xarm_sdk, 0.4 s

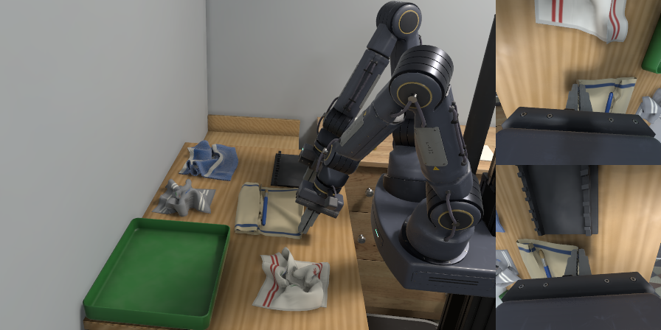R 379 -102 33, 34 -1 -94, -94 1 -34, 2. L 380 125 32, 34 0 -94, 94 -1 34, 2. Base. Camera 418 1105 706, 10 -88 -46, -99 -13 2
right.set_servo_cartesian([378.5, -101.6, 32.6, -160.2, -0.3, -90.7])
right.set_gripper_position(17)
left.set_servo_cartesian([380.4, 125.5, 32.4, 160.4, 0.1, 89.5])
left.set_gripper_position(15)
base.move(0.0, 0.0, 0.0)

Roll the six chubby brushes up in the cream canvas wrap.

right.set_servo_cartesian([378.1, -101.2, 30.2, -161.3, -0.2, -90.7])
right.set_gripper_position(0)
left.set_servo_cartesian([379.6, 124.9, 30.5, 161.5, -0.1, 89.5])
left.set_gripper_position(0)
base.move(0.0, 0.1, 0.0)
